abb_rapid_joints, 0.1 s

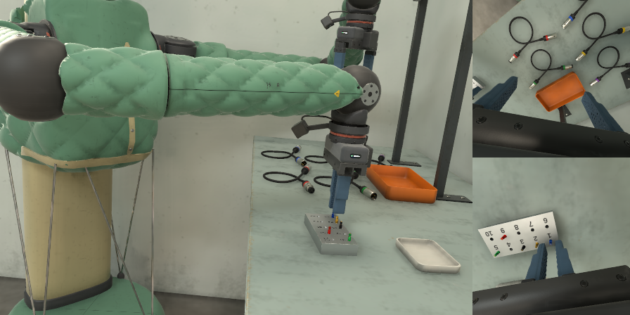R joints 89 15 -89 86 89 -91 20, 806 120 46, -1 0 -100, -78 63 1, 16. L joints 82 67 -56 118 101 -115 52, 619 400 256, 0 0 -100, 0 100 0, 110. Torso joints 493. Camera 1233 -548 311, -70 67 -24, 67 74 8
T_ROB_R: MoveAbsJ [89.1,14.7,-88.8,86.0,89.1,-90.7,20.4], vmax, fine, tool0;
T_ROB_R: g_MoveTo 15.9;
T_ROB_L: MoveAbsJ [82.4,67.4,-55.6,118.5,100.7,-115.2,52.5], vmax, fine, tool0;
T_ROB_L: g_MoveTo 110.0;
Set_torso [492.6];

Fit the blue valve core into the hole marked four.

T_ROB_R: MoveAbsJ [88.6,14.7,-88.9,85.9,88.6,-90.4,20.3], vmax, fine, tool0;
